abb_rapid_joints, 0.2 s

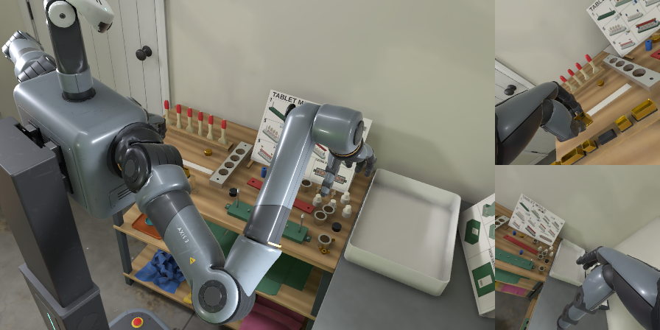R joints -28 65 66 130 88 -96 12, 355 -492 544, 0 0 -100, 100 0 0, 96, tips 17 -13 122, 29 106 123, 6 107 125, -18 107 121. L joints 29 84 -80 128 1 -58 108, 447 276 174, 4 2 -100, -96 -27 -4, 7, tips 17 -34 123, 25 -59 125, 6 -58 124, -14 -43 56. Torso joints 836. Base. Camera -326 -771 1161, 60 47 -65, 66 -75 7
T_ROB_R: MoveAbsJ [-27.7,65.5,66.4,129.8,88.4,-95.9,12.5], vmax, fine, tool0;
T_ROB_R: g_MoveTo 96.0;
T_ROB_R: Set_thumb [16.8,-12.7,121.9];
T_ROB_R: Set_index [29.1,106.0,123.5];
T_ROB_R: Set_middle [5.6,107.0,124.6];
T_ROB_R: Set_ring [-18.0,106.8,121.1];
T_ROB_L: MoveAbsJ [29.1,83.6,-80.0,128.4,1.1,-58.1,108.1], vmax, fine, tool0;
T_ROB_L: g_MoveTo 7.4;
T_ROB_L: Set_thumb [17.3,-34.4,123.1];
T_ROB_L: Set_index [24.5,-58.5,124.7];
T_ROB_L: Set_middle [5.6,-57.9,124.4];
T_ROB_L: Set_ring [-13.6,-43.0,56.0];
Set_torso [836.0];
Set_base [0.0,0.0,0.0];

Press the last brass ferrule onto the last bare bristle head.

T_ROB_L: MoveAbsJ [26.1,77.5,-81.5,122.9,-4.1,-56.9,108.7], vmax, fine, tool0;
T_ROB_L: g_MoveTo 0.0;
T_ROB_L: Set_thumb [22.7,-69.4,105.4];
T_ROB_L: Set_index [22.5,-38.3,115.6];
T_ROB_L: Set_middle [5.6,-40.3,114.5];
T_ROB_L: Set_ring [-13.4,-42.6,56.4];
